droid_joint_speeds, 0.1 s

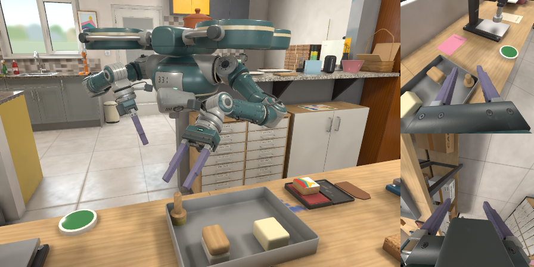R joints 73 21 -68 101 -93 91 -61, 303 10 101, -10 32 -94, -68 -71 -17, 80. L joints 31 53 -27 107 -142 58 30, 497 274 112, 80 -8 -59, -9 -100 0, 46. Torso joints 574. Camera 891 540 379, -84 -45 -32, -47 88 0

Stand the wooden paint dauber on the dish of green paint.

[0.00, 0.00, 0.00, -0.01, 0.00, 0.00, 0.00, 0.00, -0.16, -0.08, -0.04, -0.17, -0.15, -0.26, -0.03, 0.42, 0.000]
